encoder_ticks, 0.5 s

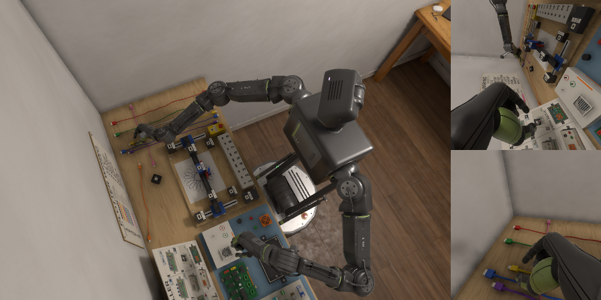R joints 64 36 -77 51 20 -62 142, 698 -440 38, 64 -1 -77, -2 -100 0, 10, tips 15 29 124, 15 64 126, 6 44 74, -10 40 66, -21 39 60. L joints 44 62 -29 116 86 -61 -63, 498 228 235, 66 0 -75, 0 100 0, 10, tips 15 -29 124, 15 -64 125, 6 -43 74, -10 -40 66, -22 -39 60. Torso joints 466. Base. Camera 609 286 1424, -19 -33 -92, -91 42 3
2778,2454,1170,2632,2277,1345,3665,10,15,29,124,15,64,126,6,44,74,-10,40,66,-21,39,60,2548,2753,1717,3373,3026,1349,1326,10,15,-29,124,15,-64,125,6,-43,74,-10,-40,66,-22,-39,60,466,0,0,2048

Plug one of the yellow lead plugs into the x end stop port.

2776,2380,1172,2474,2270,1436,3641,10,15,29,124,15,64,125,6,44,75,-10,40,67,-21,39,60,2548,2753,1718,3374,3026,1349,1326,10,15,-29,125,15,-65,125,6,-43,74,-10,-40,67,-21,-39,60,466,0,0,2048
